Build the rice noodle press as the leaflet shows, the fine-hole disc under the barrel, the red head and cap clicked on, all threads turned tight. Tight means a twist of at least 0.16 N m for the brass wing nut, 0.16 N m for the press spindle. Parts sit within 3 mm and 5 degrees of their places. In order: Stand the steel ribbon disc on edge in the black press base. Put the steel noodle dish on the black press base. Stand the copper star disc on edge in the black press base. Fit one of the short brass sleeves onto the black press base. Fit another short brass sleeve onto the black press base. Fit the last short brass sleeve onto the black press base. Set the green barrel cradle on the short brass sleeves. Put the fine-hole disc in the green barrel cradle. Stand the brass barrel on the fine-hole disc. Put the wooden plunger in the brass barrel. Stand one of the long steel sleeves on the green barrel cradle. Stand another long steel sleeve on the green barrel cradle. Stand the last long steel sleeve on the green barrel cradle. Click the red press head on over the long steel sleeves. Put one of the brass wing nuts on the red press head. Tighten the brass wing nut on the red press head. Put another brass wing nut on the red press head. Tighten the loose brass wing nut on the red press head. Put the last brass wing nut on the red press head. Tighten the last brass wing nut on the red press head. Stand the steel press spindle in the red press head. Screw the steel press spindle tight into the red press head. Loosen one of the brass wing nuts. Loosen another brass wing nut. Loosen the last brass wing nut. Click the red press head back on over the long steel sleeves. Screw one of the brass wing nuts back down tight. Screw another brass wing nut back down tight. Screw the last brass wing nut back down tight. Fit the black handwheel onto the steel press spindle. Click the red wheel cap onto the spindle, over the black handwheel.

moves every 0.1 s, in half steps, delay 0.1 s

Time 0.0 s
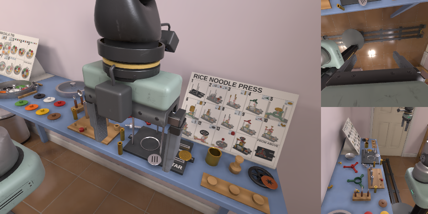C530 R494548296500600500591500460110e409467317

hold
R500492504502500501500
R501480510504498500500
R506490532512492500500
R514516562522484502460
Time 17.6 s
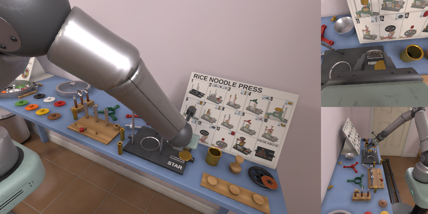C530 R534609370527571565592500461049e463502300

hold
hold
R498506499498500499500
R498512499
R498512499
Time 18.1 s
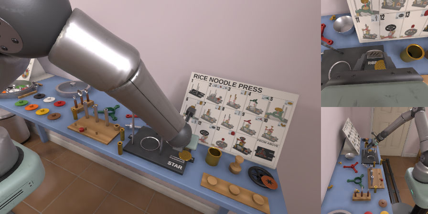C530 R534610370527572564592500461049e464503300

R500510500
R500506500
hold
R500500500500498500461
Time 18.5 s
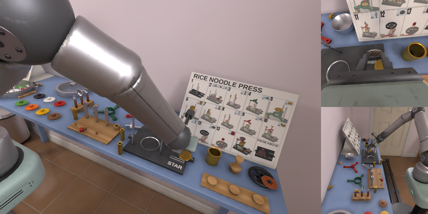C530 R534612370527572564592500461039e465504299

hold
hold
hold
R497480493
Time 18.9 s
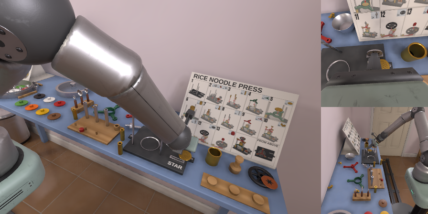C530 R534612370527572564592500462000e465504299

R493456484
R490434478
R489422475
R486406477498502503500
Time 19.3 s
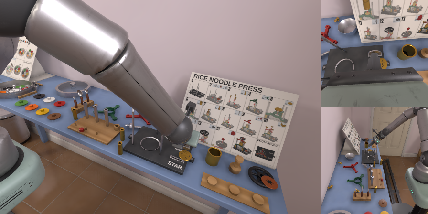C530 R532601367527572564592500461000e459497300

R483400490495506509500
R482414529489514519500
R484432565481522528540
R484452591476528532540
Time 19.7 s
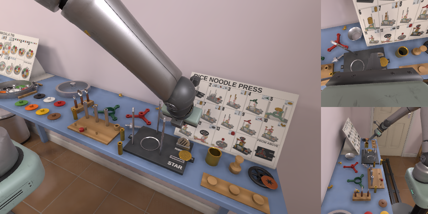C530 R528581368524578558589506454000e445483310

R484468600473532533540
R485488606471536532540
R484504612470540531540
R485526610469540528530
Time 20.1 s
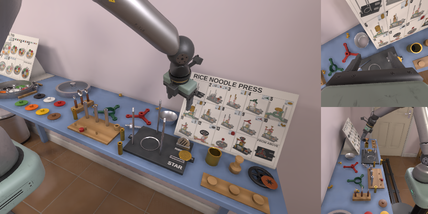C530 R525576391515592535572515432094e441481335

R485546606468540525500
R485568594470536519500
R485584582473532514500
R489592564479526511500
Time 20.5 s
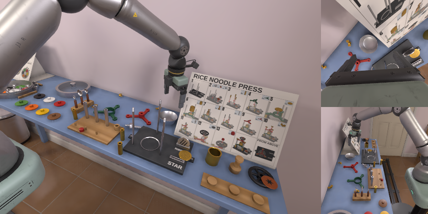C530 R522587412504599510547507412110e446493360

R493592542487518506500
R496578521493510503500
R498560511
R500536504500500500500
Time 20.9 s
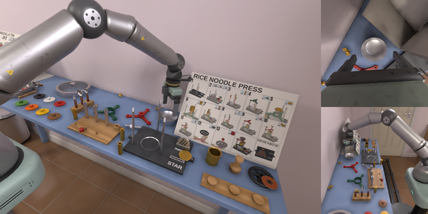C530 R521606421500600500536500407110e451509374

R499514502
R500504500500500500500
hold
hold
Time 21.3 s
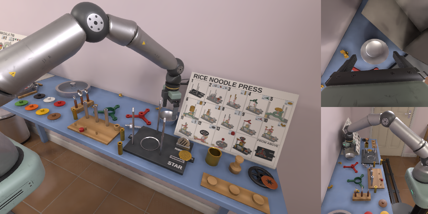C530 R521609421500600500536500407110e452512376

hold
R500520500
R499538497
R501540498
R500528500
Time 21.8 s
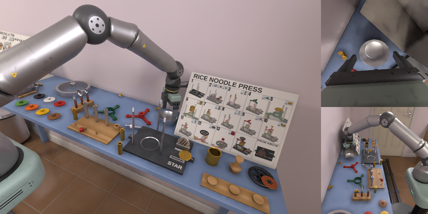C530 R521613421500600500536500407110e453513376

R500516500
hold
hold
R500500500500500500460
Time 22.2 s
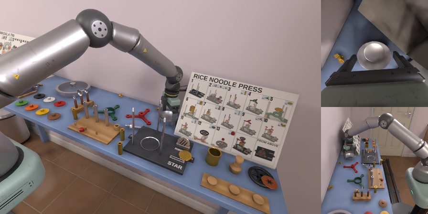C530 R521617421500600500536500407110e454515377

R500500500500500500460
R500500500500500500460
R500500500500500500490
R500500500500500500490
R500500500500500500490
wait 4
R500480500
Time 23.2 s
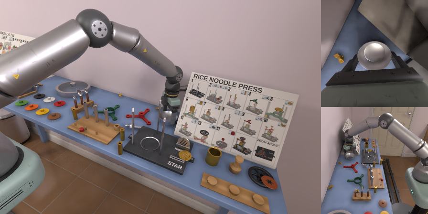C530 R521617421500600500536500407094e454515377

R498458499
R495426490500494500500
R492404479500490500500
R489390472500486500500
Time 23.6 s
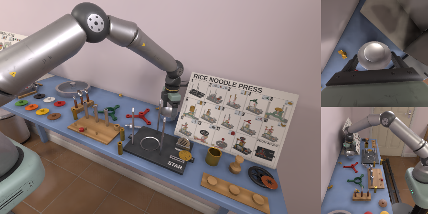C530 R520608420500600500538500407094e452510375

R486390468499484502500
R486392466499484502500
R485392463500482500500
R480398455500478500500
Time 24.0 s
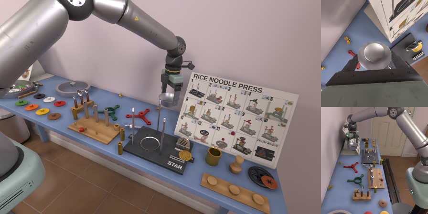C530 R517584413500600500548500412094e445496366

R475408441499472502500
R468436422499464502500
R463468407500456500500
R458496400500450500500
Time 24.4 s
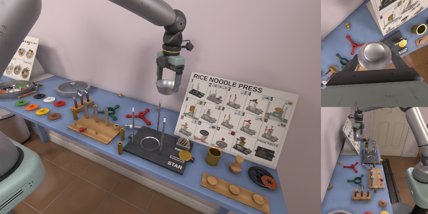C530 R512565400500600500566500425094e437484355

R458514400499450502500
R462526412497458501500
R472538431498468499500
R483564459500480500500
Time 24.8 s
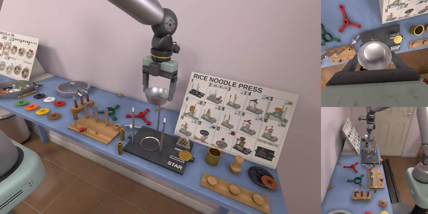C530 R503567379500600500588500453094e427475342

R493590484
R499608497499498502500
R500610500
R500606500
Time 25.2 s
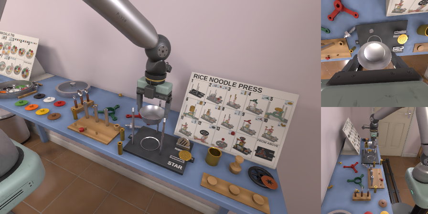C530 R500585373500600500592500461094e432477343

R499600502
R500578500
R500554500
R500528500
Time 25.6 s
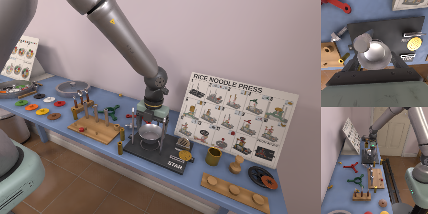C530 R500607373499600500592500461094e442484348

R500510500
hold
hold
hold
R500510500
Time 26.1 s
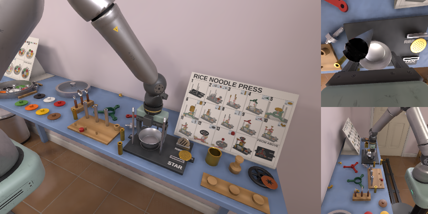C530 R500611374500600500592500461094e444486349

R500518500
R500514500
R500506500500500500515
hold
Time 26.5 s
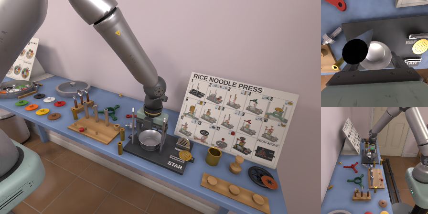C530 R500613374500600500592500461094e445487349

hold
hold
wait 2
R500480500
R500458500
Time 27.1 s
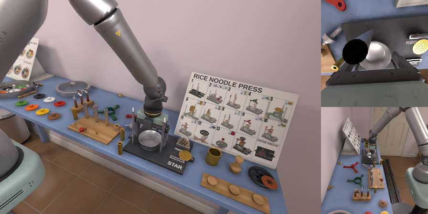C530 R500613374500600500592500461109e445487349

R500434500
R500420500
R500414500
R500414500
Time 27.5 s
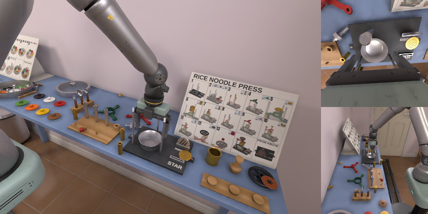C530 R500600373500600500592500461109e438481346

R500414500
R500414500
R500422500
R502434501
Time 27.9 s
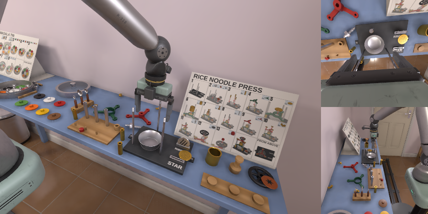C530 R500581373500600500592500461109e430476342

R508460498501502498500
R520482494501504494460
R552496484505510489500
R586500475509518482500
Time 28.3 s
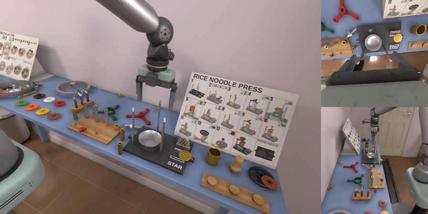C530 R502571373502600501592498460100e426474340

R608500465512524477500
R615500465514524473500
R619502462517524473500
R619508462518524474500
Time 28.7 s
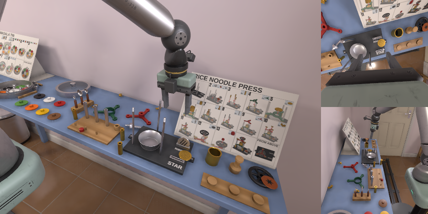C530 R524571366518598507583488445069e433477339

R616518463520524475500
R613528463520522475500
R611540464519522476500
R608548465521520477500
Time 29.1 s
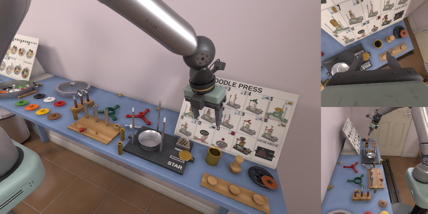C530 R549574358538591515569483430069e446484336

R604552467521520477500
R603554464521520477500
R603554469522518478500
R602554466524516480500
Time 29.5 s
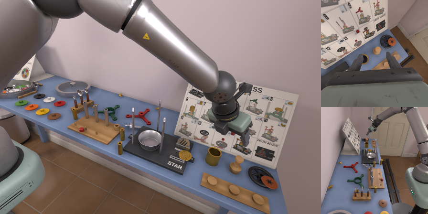C530 R572585350555581521555484418069e461496329

R602554466524516480500
R602554466524516480500
R599554469526514481500
R589552470525512482500
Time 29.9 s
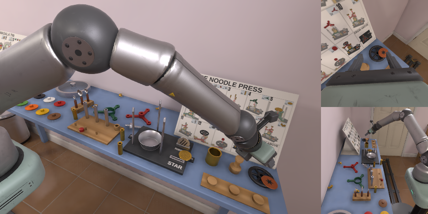C530 R595597343568568527543492410069e475516317

R560548478517510487500
R530544490509506494500
R511526497
R503512499501500498500
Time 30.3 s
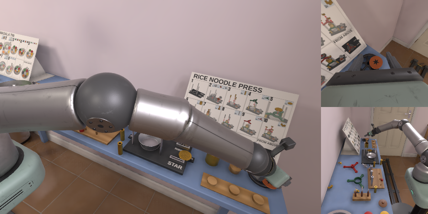C530 R608608338576558529536501407069e482536309

hold
R500502500
hold
hold
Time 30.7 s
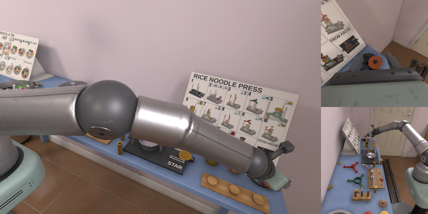C530 R609609338576558530536501407069e483538308

hold
R502516501
R502532501
R501536503
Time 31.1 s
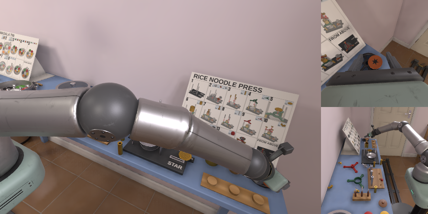C530 R609612338576558530536501407069e483539308

R500528500501500498500
R500518500
R500508500
hold
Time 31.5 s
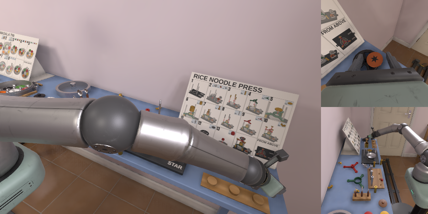C530 R609617338576557530536501407069e484544307

hold
R500500500500500500460
R500500500500500500460
R500500500500500500460
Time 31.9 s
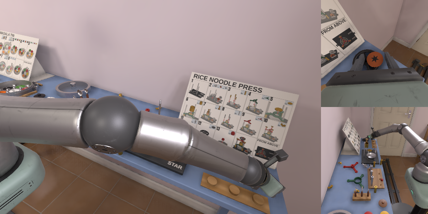C530 R609617338576557530536501407050e484544307

R500500500500500500490
R500500500500500500490
R500500500500500500490
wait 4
R500480500
R493460500503502502500
R466446505521514515500
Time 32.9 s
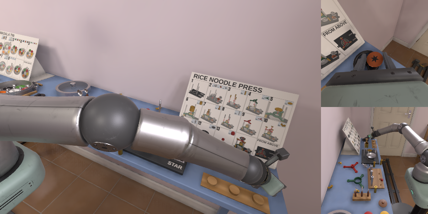C530 R609614338576557530536501407049e483543307

R438442509540526531500
R412444514555538545500
R396454517564546553500
R389466517564552557500
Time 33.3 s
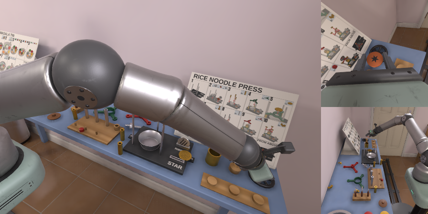C530 R594603341568565534509538408049e477523308

R389476517561554558500
R388488519557556560500
R386496518556558562500
R389502517552560564500
